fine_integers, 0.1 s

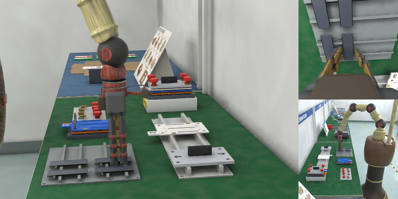R 536 -274 835, 1 0 -100, 3 100 0, 50. Base. Camera 469 -1563 1277, 12 97 -22, 99 -12 -2
53587,-27358,83450,428,31279,7,4967,0,0,0

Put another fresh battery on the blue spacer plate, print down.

53587,-27329,83364,395,31289,77,3085,10,3,1
